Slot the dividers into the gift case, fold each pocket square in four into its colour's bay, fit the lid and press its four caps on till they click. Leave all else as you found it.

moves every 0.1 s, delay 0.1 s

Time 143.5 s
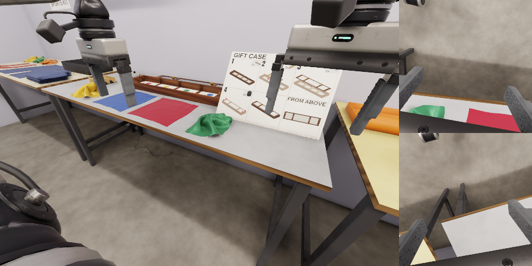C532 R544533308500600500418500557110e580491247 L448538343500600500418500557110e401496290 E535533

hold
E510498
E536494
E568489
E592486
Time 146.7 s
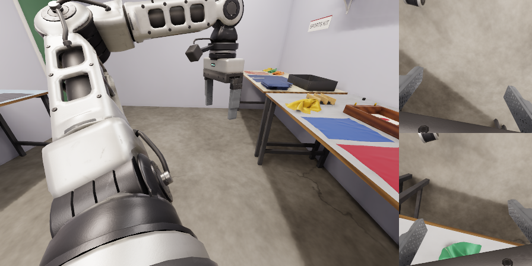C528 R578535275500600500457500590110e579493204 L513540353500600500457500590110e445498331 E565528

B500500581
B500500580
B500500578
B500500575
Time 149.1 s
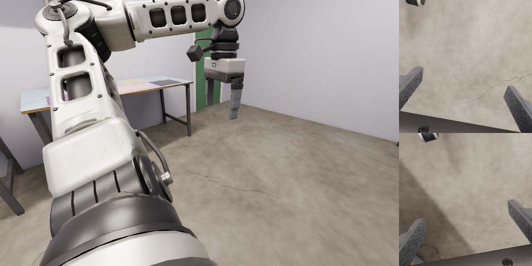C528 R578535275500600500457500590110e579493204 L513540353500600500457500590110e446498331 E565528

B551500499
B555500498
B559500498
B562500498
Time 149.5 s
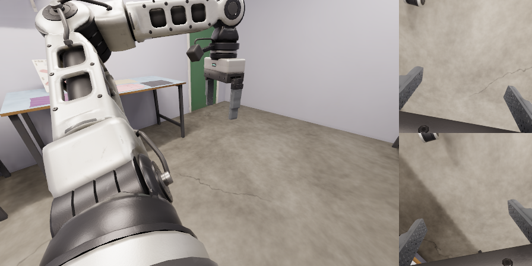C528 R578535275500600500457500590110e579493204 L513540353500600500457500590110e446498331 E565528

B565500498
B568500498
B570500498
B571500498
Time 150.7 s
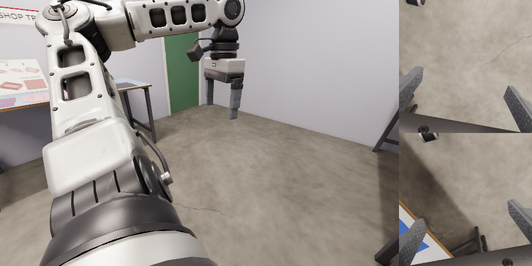C528 R578535275500600500457500590110e579493204 L513540353500600500457500590110e445497331 E565528

B560500498
B555500498
B551500499
B547500499
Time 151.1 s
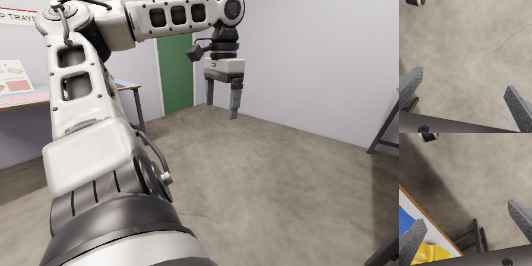C528 R578535275500600500457500590110e579493204 L513540353500600500457500590110e445497331 E565528

B542500499
B536500499
B530500499
B525500499
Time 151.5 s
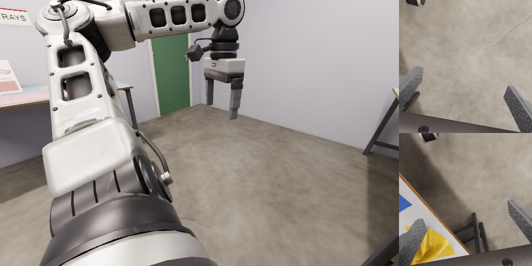C528 R578535275500600500457500590110e579493204 L513540353500600500457500590110e445497331 E565528

B519500499
B513500500
B507500500
B502500498
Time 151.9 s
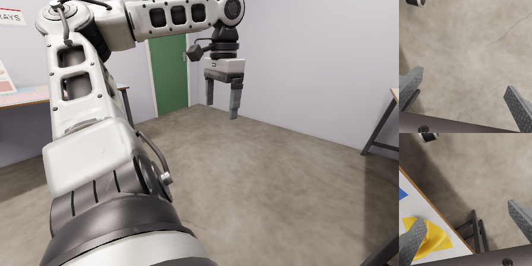C528 R578535275500600500457500590110e579493204 L513540353500600500457500590110e445497331 E565528

B500500492
B500500485
B500500476
L501500500 B500500468
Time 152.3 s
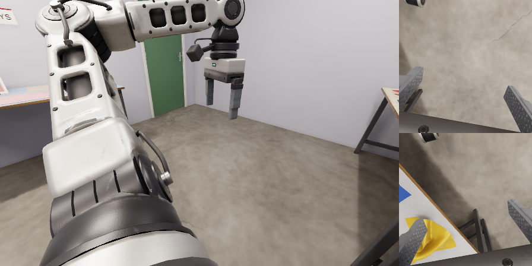C528 R578535275500600500457500590110e579493204 L513540353500600500457500590110e445497331 E565528

R500500499 B500500461
B500500454
L501500499 B500500447
B500500441
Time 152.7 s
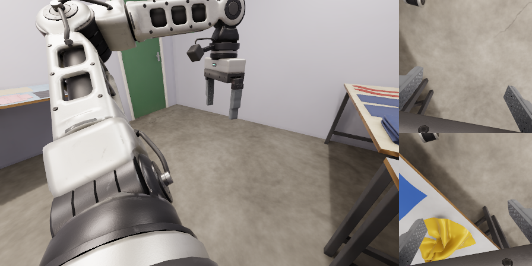C528 R578535274500600500457500590110e579493203 L513540353500600500457500590110e446497331 E565528

B500500436
B500500432
R501500499 B500500428
B500500424
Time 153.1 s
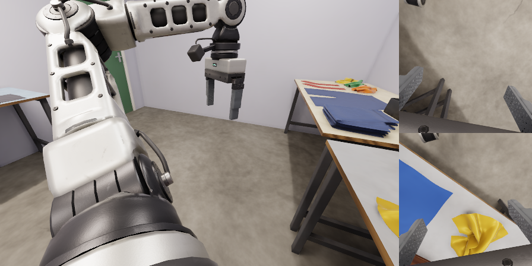C528 R578535274500600500457500590110e579493203 L513540353500600500457500590110e446497331 E565528

B500500421
B500500419
L501500500 B500500419
B500500419
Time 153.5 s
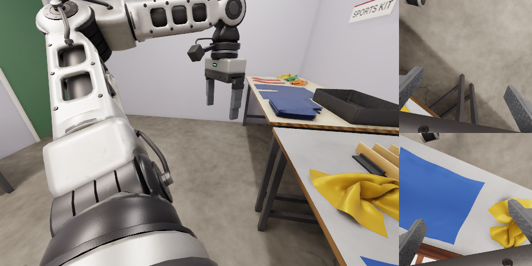C528 R578535274500600500457500590110e579493203 L514540353500600500457500590110e446497331 E565528

B500500420
B500500421
B500500423
B500500427
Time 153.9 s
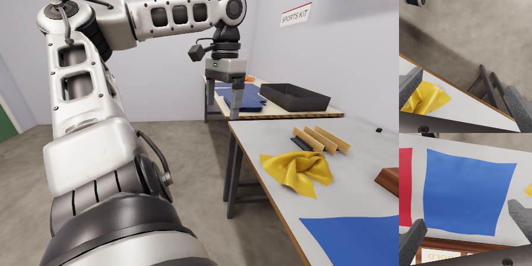C528 R578535274500600500457500590110e579493203 L514540353500600500457500590110e446497331 E565528

L499500500 B500500431
B500500436
B500500441
B500500447
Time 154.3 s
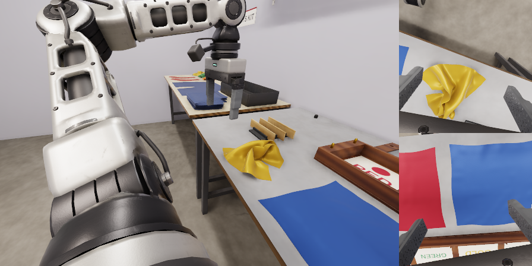C528 R578535274500600500457500590110e579493203 L513540353500600500457500590110e446497331 E565528

R499500501 B500500454
B500500461
L499500501 B500500468
B500500475
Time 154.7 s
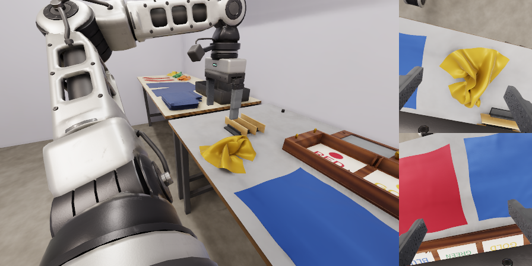C528 R578535274500600500457500590110e579493203 L513540353500600500457500590110e446497331 E565528

B500500483
R500500501 L499500500 B500500492
hold
hold
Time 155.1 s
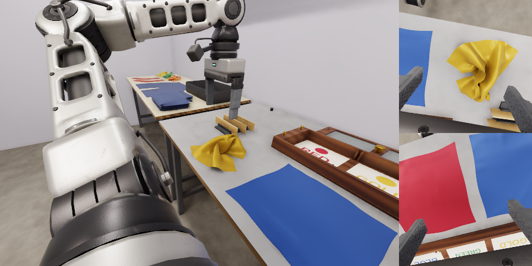C528 R578535275500600500457500590110e579493204 L513540353500600500457500590110e446497331 E565528

hold
hold
E491502
E467508
E435516
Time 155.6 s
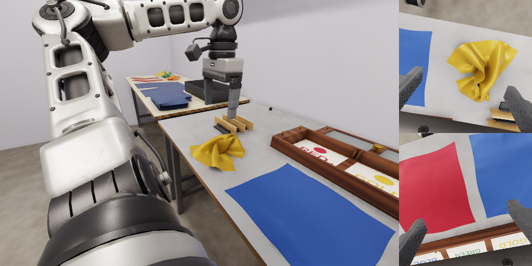C528 R576535278500600500453500588110e580492207 L508540354500600500453500588110e441497329 E563529

E402524
E377530
E364533
E366533
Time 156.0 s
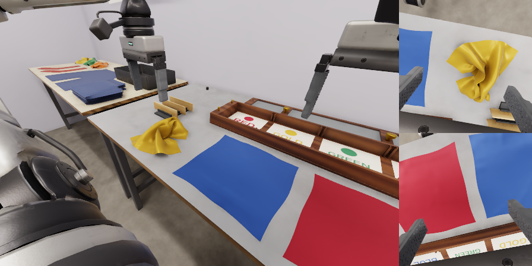C535 R544532308500600500418500557110e580490247 L448537343500600500418500557110e401495290 E535535

E382529
E410522
E446513
hold
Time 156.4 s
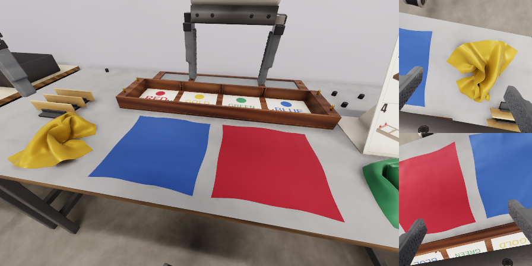C541 R506530320500600500401500517110e565487280 L404535311500600500401500517110e384492243 E510542

hold
hold
hold
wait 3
R500496500e500496500 L500496500e500496500
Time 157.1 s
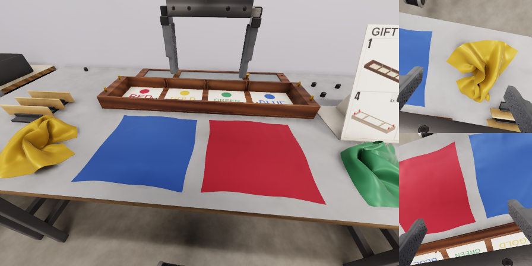C542 R503530320500600500401500513110e563487282 L402535308500600500401500513110e384492240 E508542

R500488500e500488500 L500488500e500488500
R500481500e500481500 L500481500e500481500
R500476500e499478500 L500476500e501478500
R500474500e498478499 L500474500e502477500
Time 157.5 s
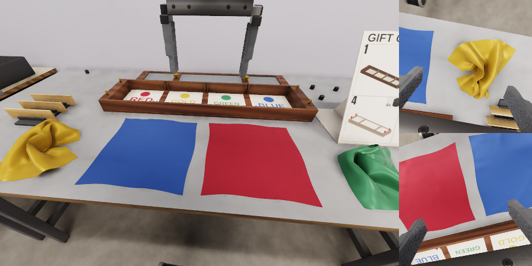C542 R503529320500600500401500513110e563486282 L402534308500600500401500513110e384491240 E508542

R500477500e499479499 L500477500e501479500
R500480500e500480500 L500480500e500481500
R500481500e500481501 L500481500e500481500
R500482500e500481501 L500481500e500481500
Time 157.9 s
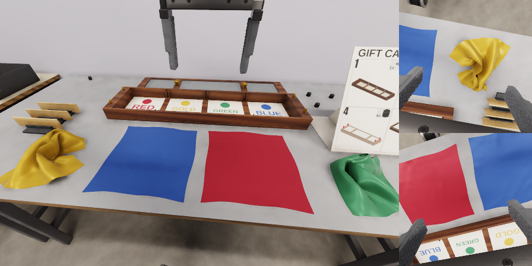C542 R503528320500600500401500513110e563486281 L402533308500600500401500514110e384490240 E508542

R500481500e500481500 L500481500e500480500
R500482500e501481500 L500483500e499481500
R500488500e502482501 L500488500e498484500
hold
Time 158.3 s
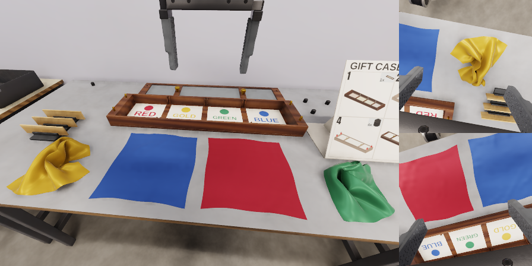C542 R503529320500600500401500513110e563486282 L402533308500600500401500513110e384491240 E508542

hold
L500500500
R500498500
hold
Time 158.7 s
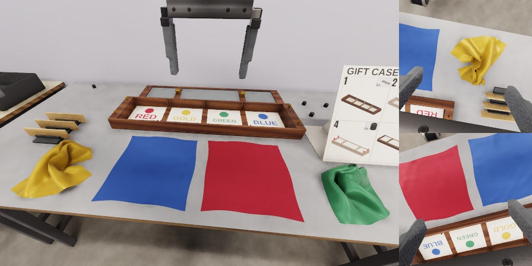C542 R503530320500600500401500514110e563487282 L402535308500600500401500513110e384492239 E508542

B502500501
B511500503
B526500508
B540500512
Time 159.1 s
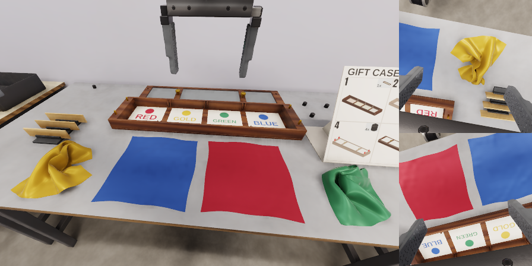C541 R503529320500600500401500513110e563487285 L402534308500600500401500513110e384492242 E508542

B548501514
B546501514
B535500511
B518500506
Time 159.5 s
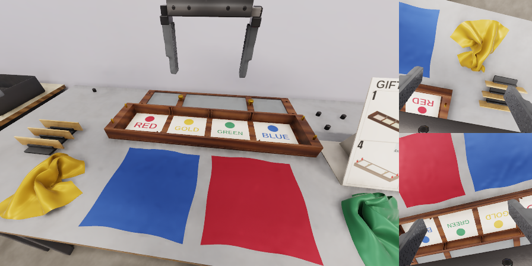C542 R503530320500600500401500514110e563487283 L402535308500600500401500513110e384492240 E508542

hold
hold
hold
hold
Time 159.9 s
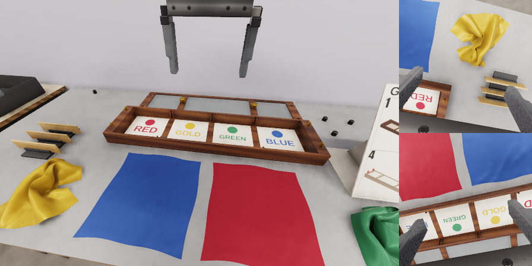C541 R503530320500600500401500513110e563487282 L402534308500600500401500513110e384492240 E508542

hold
hold
E503501
E517506
E538513
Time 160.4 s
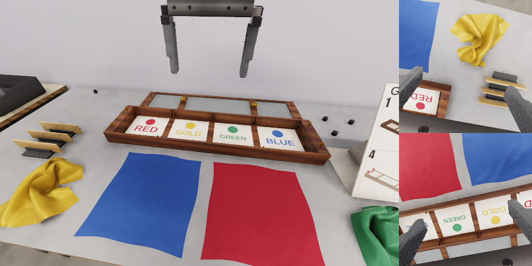C542 R505530320500600500401500515110e564487280 L403534310500600500401500515110e384492242 E509542

E550517
E542514
hold
hold
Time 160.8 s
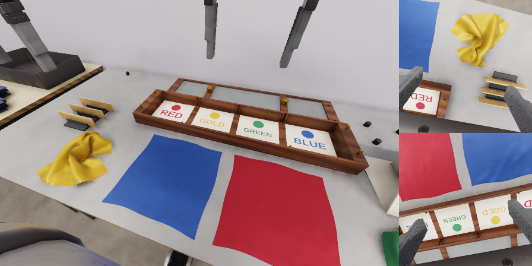C545 R521528318500600500406500533110e572486269 L420533327500600500406500533110e388491263 E519546

hold
hold
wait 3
B499500493
B499500478
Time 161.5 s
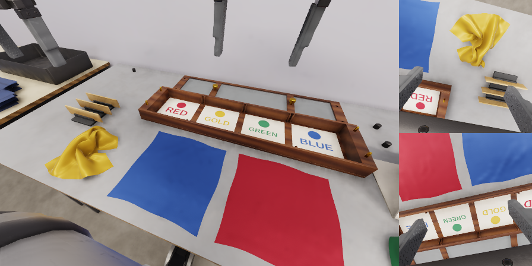C546 R522528318500600500406500534110e573486267 L421533328500600500406500534110e389491265 E520546

L501500500 B500500461
R502500500 B501500448
L501500501 B500500441
B500500442
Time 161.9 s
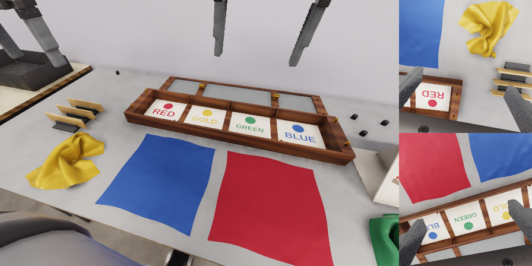C546 R522528318500600500406500534110e574486266 L421533328500600500406500534110e390491267 E520546

B500500450
L500500500 B500500465
B500500484
R498500500 L498500499
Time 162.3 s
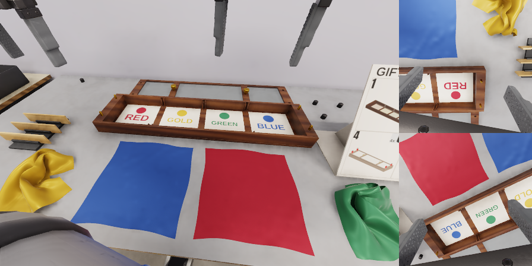C546 R522528318500600500406500534110e573486268 L421533328500600500406500534110e388490265 E520546

hold
hold
L501500500
hold
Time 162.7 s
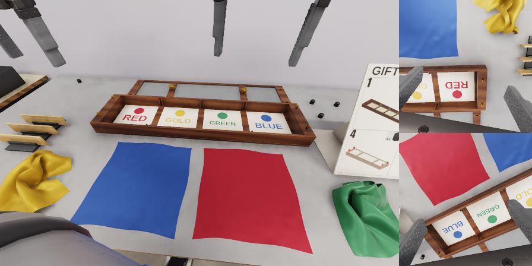C546 R522528318500600500406500534110e573486268 L421533328500600500406500534110e388491264 E520546

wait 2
L499500500500499500500
L495501501501497500500
L489501502502494501500
L484502503502491501500
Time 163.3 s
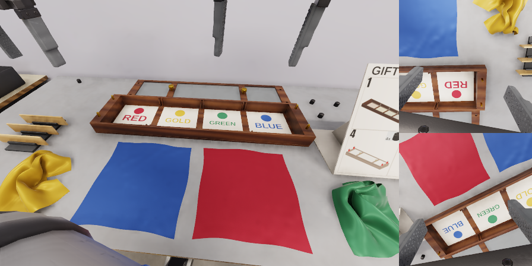C546 R522528318500600500406500534110e573486268 L419533328500600501405499531110e388491263 E520546

L478503504503487501500
L472505504504484501500e491511491
L467507504504481501500e490514491
L463509503504478501500e490515490
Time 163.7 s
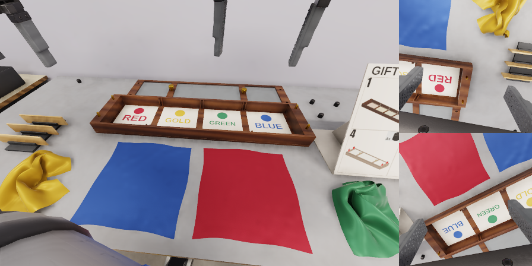C546 R522528318500600500406500534110e573486268 L408535329498600506401497510110e384496260 E520546

L461512502505476502500e490517489
L458515501505474502500e490519489
L457519501504473501500e490521491
L457522500504473501500e490522492
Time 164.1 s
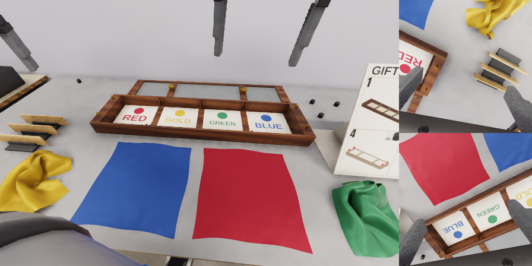C546 R522528318500600500406500534110e573486268 L391541330493599511404496472110e380504255 E520546

L458526499503473502500e491523494
L461528498503473503500e492525496
L464530498503473503500e493525498
L467531499502474503500e494525500
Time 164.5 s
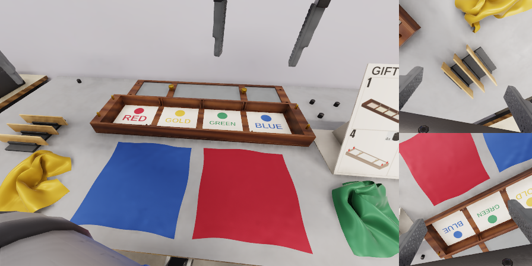C546 R522528318500600500406500534110e573486268 L373553330486598512424497435110e376515253 E520546

L471531500502476503500e495525503
L474530501502478504500e496524504
L478528502502479505500e498520506
L482526504502481506500e499518507
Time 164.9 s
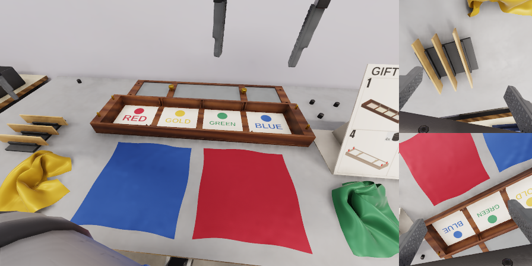C546 R522529318500600500406500534110e573486268 L360567330477597508452496412110e375526254 E520546

L484523505503483506500e499518508
L487519506503485506500e499516508
L489516505503487506500e500513508
Re499501500 L491513506503489506500e501510507
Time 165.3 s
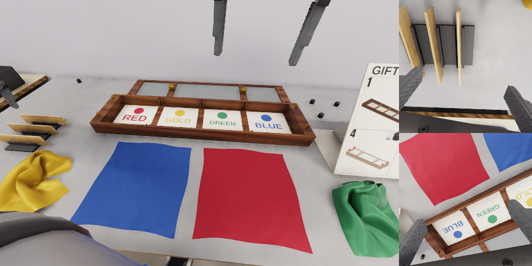C546 R522528318500600500406500534110e573486268 L354576332467594505476497403110e375532258 E520546

Re499499500 L492511505502491505500e501509507
L494508505502493504500e502508506
L496506504502494504500e501505505
L497503503502496503500e500501503
